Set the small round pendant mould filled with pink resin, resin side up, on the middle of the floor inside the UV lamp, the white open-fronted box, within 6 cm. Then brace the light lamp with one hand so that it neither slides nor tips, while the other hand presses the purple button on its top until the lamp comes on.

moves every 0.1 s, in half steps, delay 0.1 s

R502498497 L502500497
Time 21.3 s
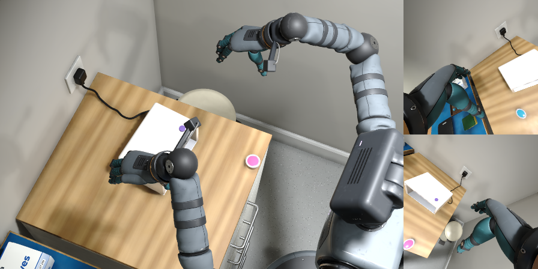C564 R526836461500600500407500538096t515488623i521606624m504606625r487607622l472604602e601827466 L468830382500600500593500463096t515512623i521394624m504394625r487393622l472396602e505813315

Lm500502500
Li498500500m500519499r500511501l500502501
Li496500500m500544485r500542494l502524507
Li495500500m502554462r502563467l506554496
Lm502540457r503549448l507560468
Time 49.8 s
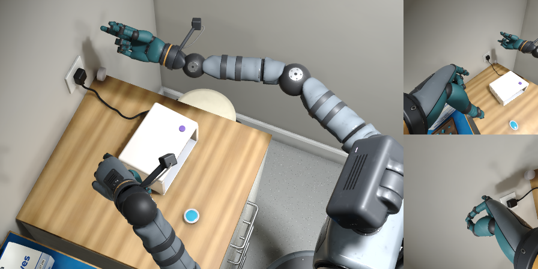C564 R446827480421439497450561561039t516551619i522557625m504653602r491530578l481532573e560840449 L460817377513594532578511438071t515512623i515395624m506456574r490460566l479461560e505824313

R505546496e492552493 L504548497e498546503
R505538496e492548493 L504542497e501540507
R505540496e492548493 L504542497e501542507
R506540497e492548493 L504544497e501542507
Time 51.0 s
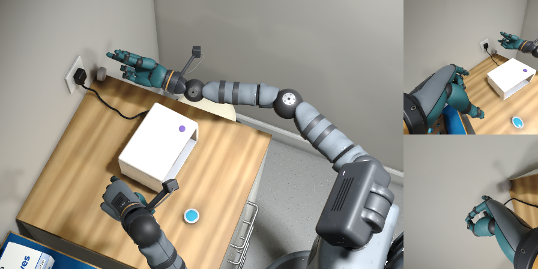C564 R446858480421439497450561561039t516551619i522557625m504653602r491530578l481532573e560870449 L460848377513594533578511438071t515512623i515395624m506456574r490460566l479461560e505854313

R504540497e492548493 L504542497e501542507
R505542496e494550494 L504544497e500544504
R505542496e494548494 L503544499e500542504
R504542497e494548494 L503544499e500542504
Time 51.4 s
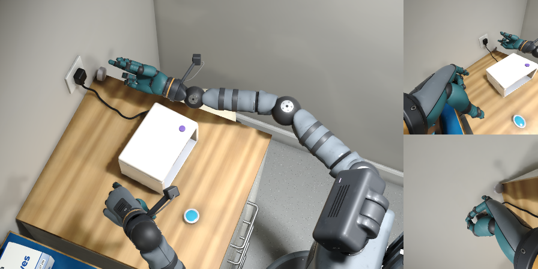C564 R446868480421439497450561561039t516551619i522557625m504653602r491530578l481532573e560880449 L460858377513594532578511438071t515512623i515395624m506456574r490460566l479461560e505864313

R504542497e492548493 L504544497e499544506
R505542496e494548494 L502544497e499544506
R505536496e494546494 L503540499e501538507
R504530497e494540494 L503532499e503532511
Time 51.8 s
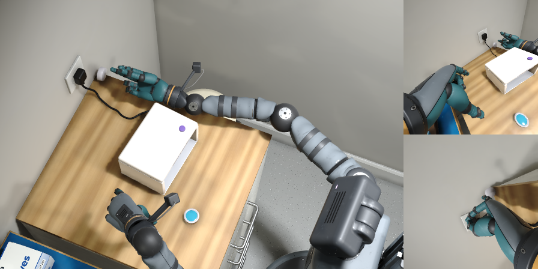C564 R446878480421439497450561561039t516551619i522557625m504653602r491530578l481532573e560890449 L460867377513594532578511438071t515512623i515395624m506456574r490460566l479461560e505874313

R504522497e494532494 L504522497e503524511
R505512496 L504514497
hold
hold
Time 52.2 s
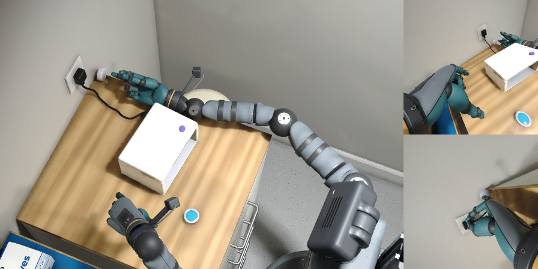C564 R446882479421439497450561561039t516551619i522557625m504653602r491530578l481532573e560893449 L460872377513594532578511438071t515512623i515395624m506456574r490460566l479461560e506877313

R504502497
hold
hold
hold
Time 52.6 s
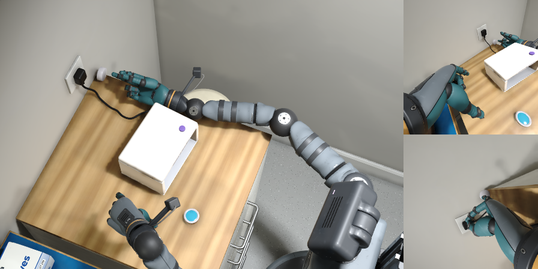C564 R446882480421439497450561561039t516551619i522557625m504653602r491530578l481532573e560894449 L460872377513594533578511438071t515512623i515395624m506456574r490460566l479461560e506877313

hold
hold
hold
L503500499
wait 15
R495488497502500505500
R487484499504500509500
R486490501503500506500
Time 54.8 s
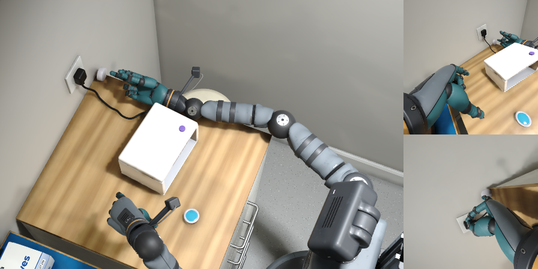C564 R444880480423436496448559562039t516551619i522557625m504653602r491530578l481532573e556896446 L460872377513594533578511438071t515512623i515395624m506456574r490460566l479461560e506877313

R489498503
R492500502
R493500501e465498455
R497498498500500500500e471496458
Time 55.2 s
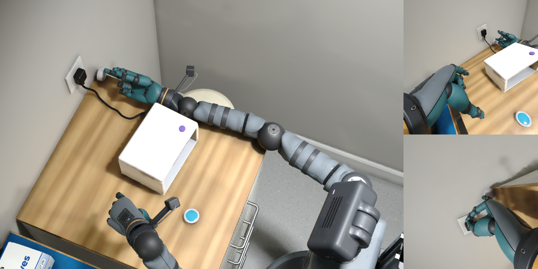C564 R440881481423436496448558563039t516551619i522557625m504653602r491530578l481532573e550898438 L460872377513594533578511438071t515512623i515395624m506456574r490460566l479461560e506877313

Re481498473
R506496497
hold
hold
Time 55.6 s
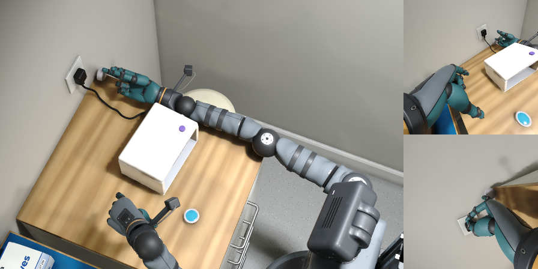C564 R440880482424436496448558562039t516551619i522557625m504653602r491530578l481532573e548897435 L460872377513594533578511438071t515512623i515395624m506456574r490460566l479461560e506877314

hold
hold
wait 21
R505500491507500495500
R503502486516500493500
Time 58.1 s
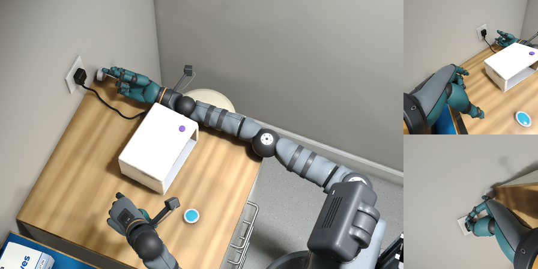C564 R440880481423437494449558564039t516551619i522557625m504653602r491530578l481532573e548897435 L460872377513594533578511438071t515512623i515395624m506456574r490460566l479461560e506877314

R503504486522500489500
R503508483526498487500
R501508482527498485500e499500497
R500508484528498483500e496500491
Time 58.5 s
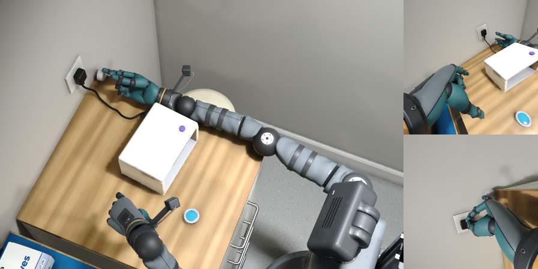C564 R438883478417447483453549573039t516551619i522557625m504653602r491530578l481532573e548897436 L460872377513594533578511438071t515512623i515395624m506456574r490460566l479461560e506877314

R502508485527498485500e493502492
R502508485525498489500e496506491
R505506487518500492500e497504494
R505502491513500493500e499502497
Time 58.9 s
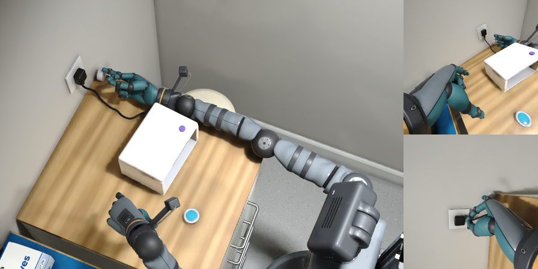C564 R437885475413459473456540581039t516551619i522557625m504653602r491530578l481532573e547897434 L460872377513594533578511438071t515512623i515395624m506456574r490460566l479461560e506877314

Re498500499
hold
hold
hold
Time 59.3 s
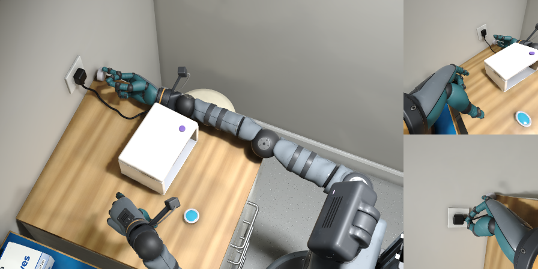C564 R437885475412461472457538582039t516551619i522557625m504653602r491530578l481532573e547896434 L460872377513594533578511438071t515512623i515395624m506456574r490460566l479461560e506877313

hold
hold
R509500496
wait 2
R509498496
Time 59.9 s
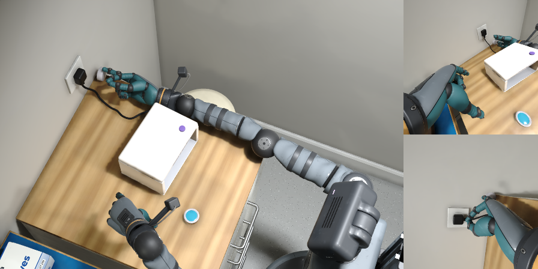C564 R437885475412461472457538582039t516551619i522557625m504653602r491530578l481532573e547897434 L460872377513594533578511438071t515512623i515395624m506456574r490460566l479461560e506877313

hold
hold
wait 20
R509502496
R509504496
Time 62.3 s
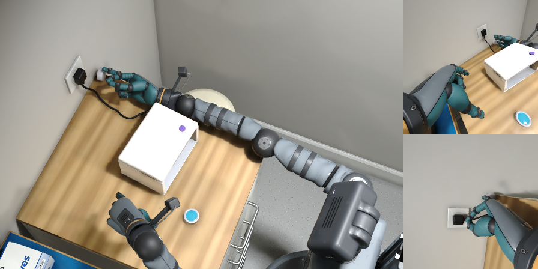C564 R437885475412461472457538582039t516551619i522557625m504653602r491530578l481532573e547896435 L460872377513594533578511438071t515512623i515395624m506456574r490460566l479461560e506877313

R509506496
R509504496
R509504496
hold
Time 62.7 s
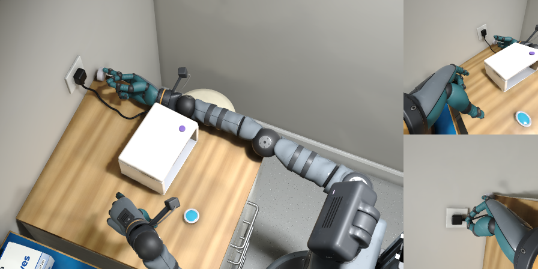C564 R437887475412461472457538582039t516551619i522557625m504653602r491530578l481532573e548897435 L460872377513594533578511438071t515512623i515395624m506456574r490460566l479461560e506877313

R507502495
R507502495
R509502496e509500509
R510500494m499501499e513498521
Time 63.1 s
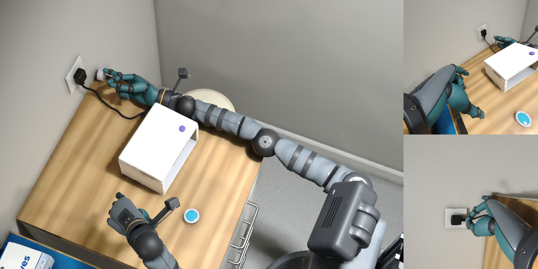C564 R437887475412461472457538582039t516551619i522557625m505653602r491530578l481532573e548897436 L460872377513594533578511438071t515512623i515395624m506456574r490460566l479461560e506877313

R513500493m498501499e517500523
R514498492m499500500e515502522
Re512504516
R511498492500498500500m501500500
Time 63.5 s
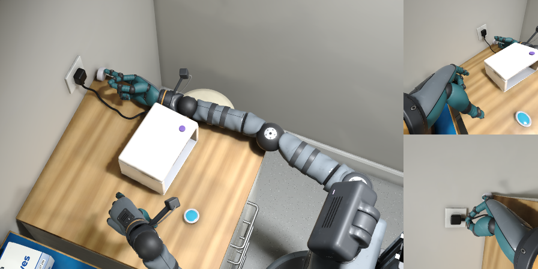C564 R438887475412461472457538582039t516551619i522557625m504654602r491530578l481532573e551897441 L460872377513594532578511438071t515512623i515395624m506456574r490460566l479461560e506877313

R509498491m501500500
R511496492
R511500492
R511500492500498500500
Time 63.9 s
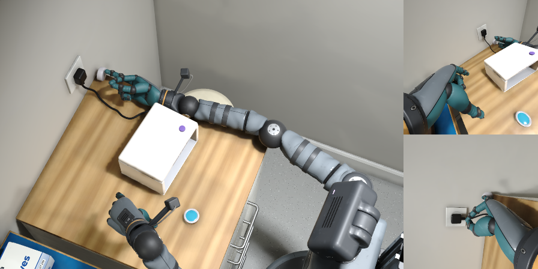C564 R439887474413461471456539581039t516551619i522557625m504653602r491530578l481532573e553898443 L460872377513594533578511438071t515512623i515395624m506456574r490460566l479461560e506877313

R511500492e507514508 Le499500506
R511498492e507514508
R512500491502498501500e507510508
R512498491e508508507
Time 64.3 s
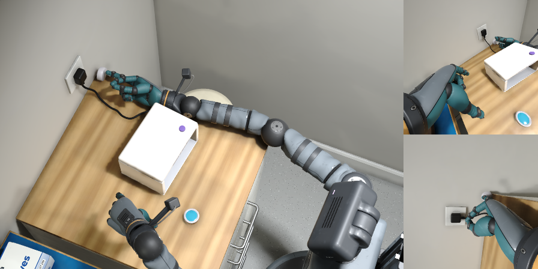C564 R440887474413461470455539581039t516551619i522557625m504653602r491530578l481532573e555899445 L460872377513594533578511438071t515512623i515395624m506456574r490460566l479461560e506877313

R512500491500498500500e506510506
R512500491e508504507 Le502500505
R512498491e507498508 Le502500505
R512498491500500500500
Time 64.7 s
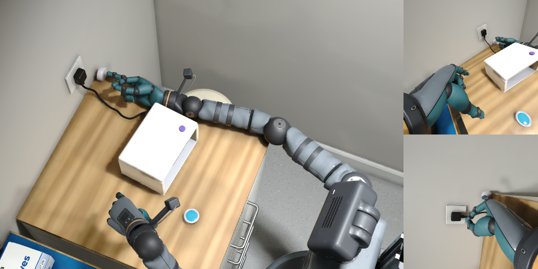C564 R441888473414461469454538580039t516551619i522557625m504653602r491530578l481532573e557900447 L460872377513594533578511438071t515512623i515395624m506456574r490460566l479461560e506877313

R513498489500498500500
R512498491
R512500491500498500500
R513500489
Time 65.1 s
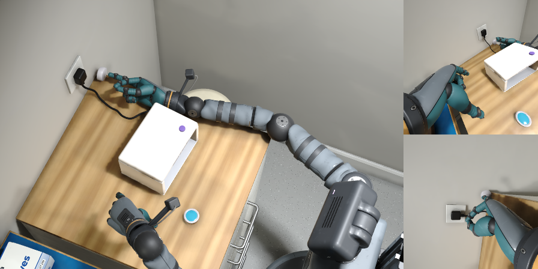C564 R442888472414461468453538579039t516551619i522557625m504653602r491530578l481532573e559899449 L460872377513594533578511438071t515512623i515395624m506456574r490460566l479461560e506877313

R514500492
R512498491
R512498491500498500500
R512496491
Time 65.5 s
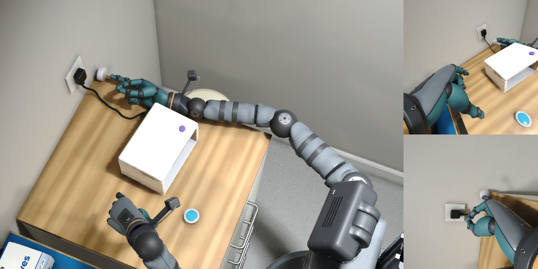C564 R444889471414461467452538579039t516551619i522557625m504653602r491530578l481532573e561897451 L460872377513594533578511438071t515512623i515395624m506456574r490460566l479461560e506877313

R512498491
R511494492
R513494493
R511494492
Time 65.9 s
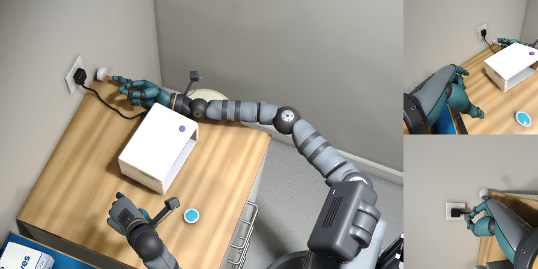C564 R446888470414460467452538579039t516551619i522557625m504653602r491530578l481532573e563895453 L460872377513594533578511438071t515512623i515395624m506456574r490460566l479461560e506877313

R508494493
R507494495
hold
hold
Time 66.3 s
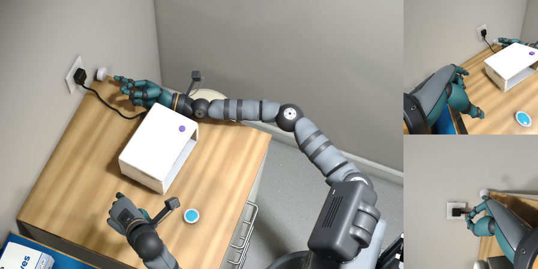C564 R447887470414460467452538579039t516551619i522557625m504653602r491530578l481532573e564893453 L460872377513594533578511438071t515512623i515395624m506456574r490460566l479461560e506877313

hold
hold
hold
R500498496
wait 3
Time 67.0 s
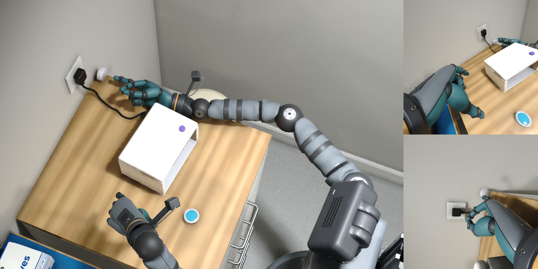C564 R447888470414460467452538579039t516551619i522557625m504653602r491530578l481532573e564894453 L460872377513594533578511438071t515512623i515395624m506456574r490460566l479461560e506877313

hold
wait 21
Re496498495
Re494492494
R500494496
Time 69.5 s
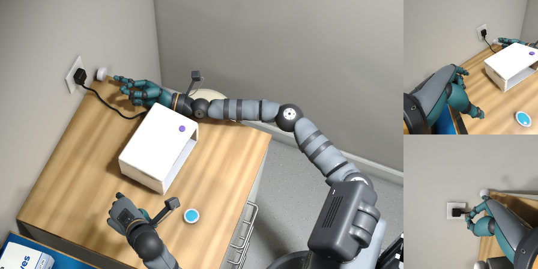C564 R447888470414461467452539579039t516551619i522557625m504653602r491530578l481532573e564892453 L460872377513594533578511438071t515512623i515395624m506456574r490460566l479461560e506877313

R495488497
R488488500
R480490503502502501500
R480494503e465518469
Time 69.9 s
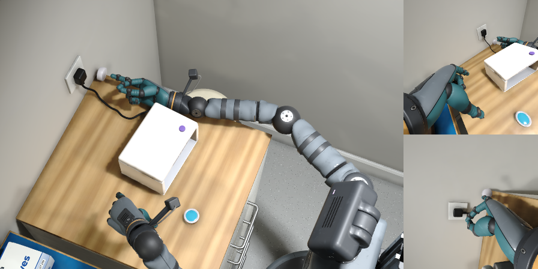C564 R443885471415460467452538579039t516551619i522557625m504653602r491530578l481532573e560894450 L460872377513594533578511438071t515512623i515395624m506456574r490460566l479461560e506877313

R482498504502504501500e464516466 Le500500504
R486500504501506503500e463514463
R489504503e465504464
R491502500e468500464
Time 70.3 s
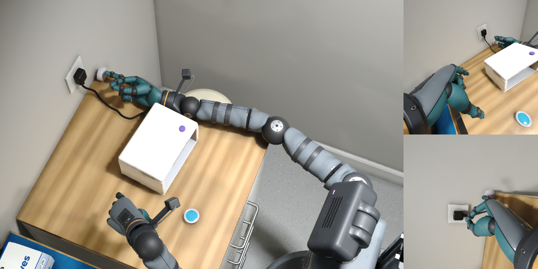C564 R438886472414460469454537581039t516551619i522557625m504653602r491530578l481532573e553896443 L460872377513594533578511438071t515512623i515395624m506456574r490460566l479461560e506877314

R495496497e469502462
R498504499498502499500e471510461
R503502499e477514464
R506496494499500502500e482514474
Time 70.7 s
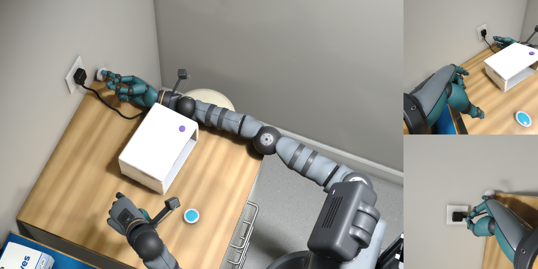C564 R436887473413460470455537581039t516551619i522557625m504653602r491530578l481532573e547897435 L460872377513594532578511438071t515512623i515395624m506456574r490460566l479461560e506877313

R507494492e493508487
Re497506494
R507502495
R507504495
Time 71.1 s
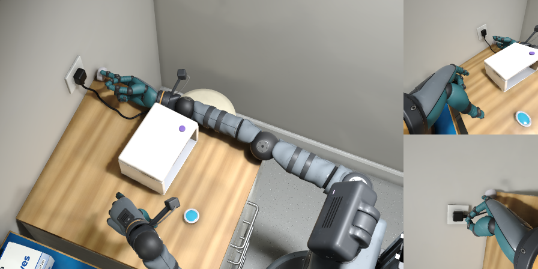C564 R436886473414459469454537581039t516551619i522557625m504653602r491530578l481532573e546898433 L460872377513594533578511438071t515512623i515395624m506456574r490460566l479461560e506877313

R507504495
R507502495
R507502495
R508504493
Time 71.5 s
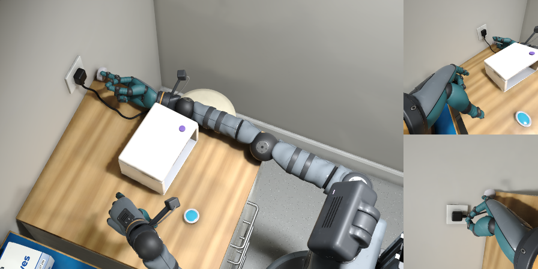C564 R436887473414459469454537581039t516551619i522557625m504653602r491530578l481532573e546899433 L460872377513594533578511438071t515512623i515395624m506456574r490460566l479461560e506877313

hold
R507500495
R507500495
hold
hold
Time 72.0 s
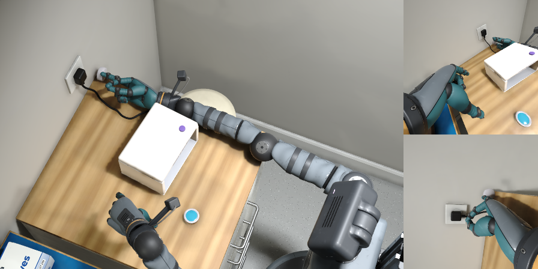C564 R436888472414460469454537581039t516551619i522557625m504653602r491530578l481532573e546899433 L460872377513594533578511438071t515512623i515395624m506456574r490460566l479461560e505877313

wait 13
R507500495
hold
hold
hold
Rm499500500
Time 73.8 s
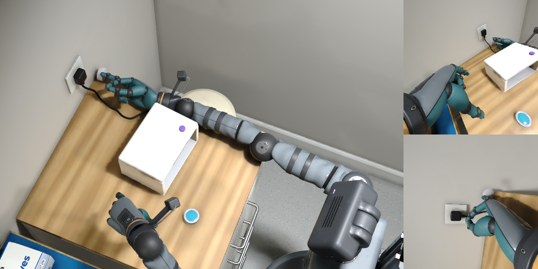C564 R436888472414460469454537581039t516551619i522557625m505653602r491530578l481532573e546899433 L460872377513594533578511438071t515512623i515395624m506456574r490460566l479461560e505877313

hold
hold
hold
hold
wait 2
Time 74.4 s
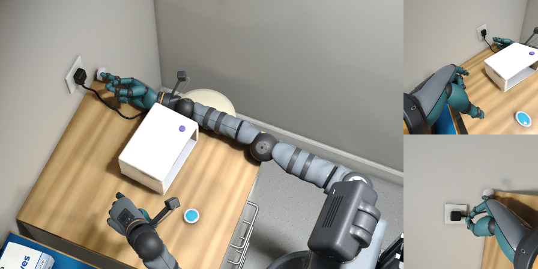C564 R436888472414460469454537581039t516551619i522557625m504653602r491530578l481532573e546899433 L460872377513594533578511438071t515512623i515395624m506456574r490460566l479461560e505877313

Rm500501499
hold
hold
R507500495m499501499
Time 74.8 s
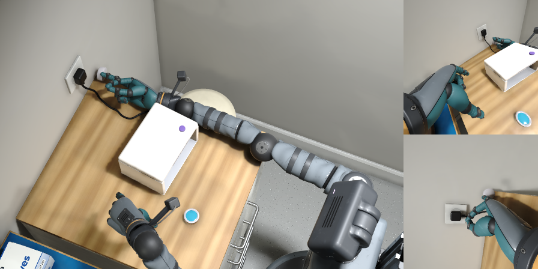C564 R436888472414460469454537581039t516551619i522557625m505654602r491530578l481532573e546899433 L460872377513594533578511438071t515512623i515395624m506456574r490460566l479461560e505877313

Rm499502497
Rm499503495
hold
Rm498503496
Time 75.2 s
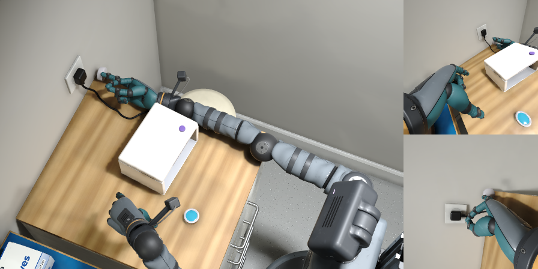C564 R436888472414459469453537581040t516551619i522557625m505654600r491530578l481532573e546899433 L460872377513594533578511438071t515512623i515395624m506456574r490460566l479461560e505877313

Rm497502498
Rm496500501
Rm496497504
Rm497497504
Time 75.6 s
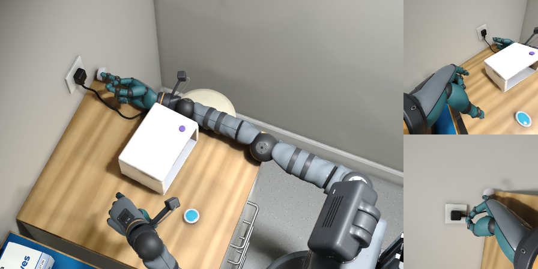C564 R436888472414459469453536581039t516551619i522557625m503653602r491530578l481532573e546899433 L460872377513594533578511438071t515512623i515395624m506456574r490460566l479461560e505877313

hold
Rm501501500
Rm504503496
Rm505504495
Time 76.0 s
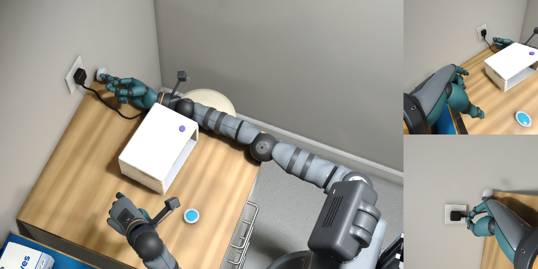C564 R436888472414459469454537581039t516551619i522557625m503652604r491530578l481532573e546899432 L460872377513594533578511438071t515512623i515395624m506456574r490460566l479461560e505877313

Rm502504495
Rm499504495
R506504494m498504495e505500507
Rm499503495e512494520
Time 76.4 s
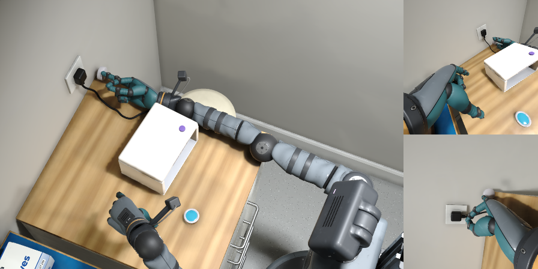C564 R436888472414459469454537581040t516551619i522557625m506654602r491530578l481532573e546899433 L460872377513594533578511438071t515512623i515395624m506456574r490460566l479461560e505878313

R509500496m496504495e517490528
R512500495m494504495e520492534
R513496493498500499500m492504495
R510498494m491503495
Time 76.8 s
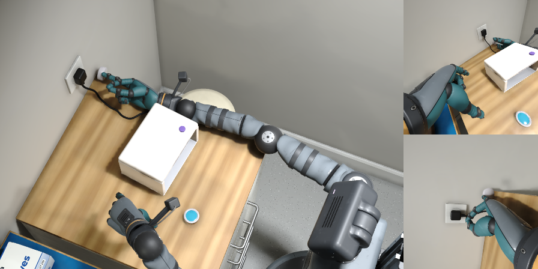C564 R437888472414459468453537580040t516551619i522557625m504655601r491530578l481532573e550897439 L460872377513594533578511438071t515512623i515395624m506456574r490460566l479461560e505877313

R509498496499500497500m492503495
Rm497504495
R509496496497500498500m504504495
R511498497m510504495
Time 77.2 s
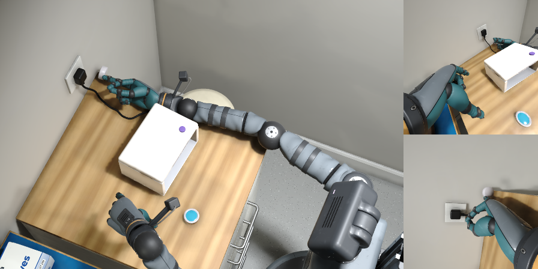C564 R438888471414460468453538580041t516551619i522556625m500656599r491530578l481532573e552896441 L460872377513594533578511438071t515512623i515395624m506456574r490460566l479461560e505877313

R511498497499500497500m511503495
R510498494499500497500m505499501
R511496492499500497500m498499502
R511498492499498497500
